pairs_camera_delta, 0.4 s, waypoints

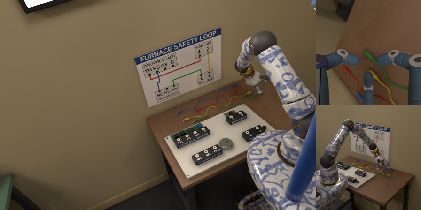R 616 -110 1291, 68 40 61, -64 73 23, 33, tips 0 -25 132, 21 12 133, -21 12 133. Base. Camera 947, -19 -75 -63

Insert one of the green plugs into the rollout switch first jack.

position x=+44 y=+14 z=+57 rotation rx=+0.9 ry=+0.4 rz=-1.5 grip=+1 thumb thumb_x=+0 thumb_y=+0 thumb_z=+0 index index_x=+0 index_y=+0 index_z=+0 middle middle_x=+0 middle_y=+0 middle_z=+0 | base forward=+0 left=+0 turn_left=+0.0
